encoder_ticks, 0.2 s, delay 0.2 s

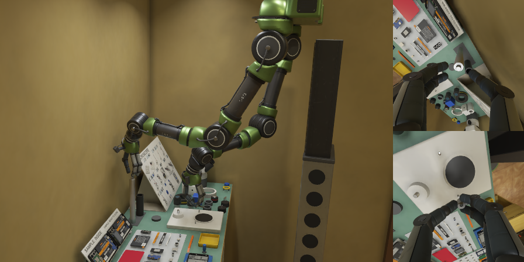R joints -50 9 72 -24 -64 -116, 384 117 885, -20 7 -98, -97 9 20, 2, tips 0 -9 143, 12 10 146, -12 9 145. L joints 1 22 78 20 -67 146, 651 203 1028, -4 2 -100, 87 -50 -5, 38, tips 0 28 146, 12 -27 147, -12 -27 147. Torso joints 832. Base. Camera -105 1579 1591, 31 -92 -23, -95 -32 3
1481,2151,2866,1774,1320,729,2,0,-9,143,12,10,146,-12,9,145,2063,2293,2930,2276,1283,3711,38,0,28,146,12,-27,147,-12,-27,147,832,0,0,2048

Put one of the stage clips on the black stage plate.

1432,2202,2708,1732,1467,655,0,0,-1,140,12,4,143,-12,3,143,2063,2293,2930,2276,1283,3712,38,0,28,146,12,-27,147,-12,-27,147,832,0,0,2048
